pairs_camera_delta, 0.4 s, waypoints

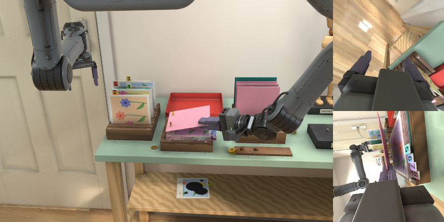R 123 40 1096, -83 -3 56, 23 89 40, 5. L -333 -106 1316, 4 90 43, 92 -20 34, 94. Base. Camera 599, -4 -90 -43

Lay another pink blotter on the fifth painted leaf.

R: position x=+1 y=+14 z=+6 rotation rx=-0.5 ry=+0.4 rz=+0.3 grip=-5 | L: position x=+0 y=+0 z=+0
